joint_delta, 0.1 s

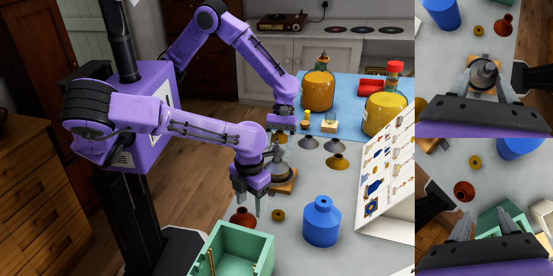R joints 151 33 24 113 113 69 -39, 464 -231 149, 0 0 -100, 84 -54 0, 57. L joints 142 -8 6 100 65 -59 75, 500 57 112, -5 -54 -84, -100 8 0, 57. Torso joints 694. Base. Camera 594 -819 768, -30 78 -55, 95 29 -11

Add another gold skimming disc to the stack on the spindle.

R501500500500500501499500 L519546434535507497481500 T499 B500500500
